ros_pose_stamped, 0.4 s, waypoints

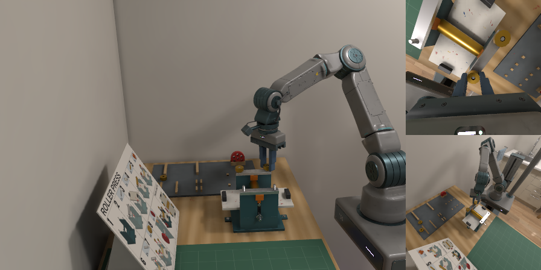R 430 -89 161, -1 0 -100, 52 -85 0, 26. Base. Camera 790 1139 753, -11 -93 -35, -99 14 -4
pose: {position: {x: 0.4302, y: -0.0892, z: 0.1606}, orientation: {x: -0.963, y: -0.271, z: 0.005, w: 0.001}}
gripper: {position: 0.0263}
base: {forward: 0.0000, left: 0.0000, turn_left: 0.000}

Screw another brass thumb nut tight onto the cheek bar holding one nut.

pose: {position: {x: 0.4317, y: -0.0876, z: 0.1595}, orientation: {x: -1.000, y: -0.008, z: 0.005, w: -0.001}}
gripper: {position: 0.0153}
base: {forward: 0.0001, left: 0.0000, turn_left: 0.000}
